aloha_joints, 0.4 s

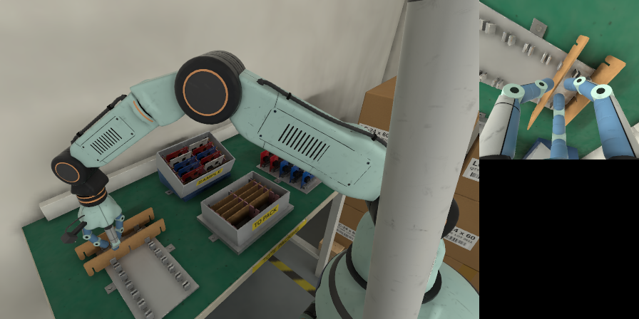R joints -34 49 70 -6 54 39, 495 355 75, 0 0 -100, 100 -2 0, 18, tips 0 -17 146, 14 8 147, -15 8 147. Torso joints 256. Base. Camera -73 442 627, 59 -59 -54, -71 -70 -1
[-0.601, 0.850, 1.221, -0.110, 0.944, 0.684, 0.13, 0.000, -0.017, 0.146, 0.014, 0.008, 0.147, -0.015, 0.008, 0.147, 0.256, 0.000, 0.000, 0.000]

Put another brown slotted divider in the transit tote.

[-0.597, 0.884, 1.222, -0.112, 0.906, 0.684, 0.06, 0.000, -0.012, 0.146, 0.009, 0.005, 0.147, -0.011, 0.006, 0.147, 0.256, 0.000, 0.000, 0.000]
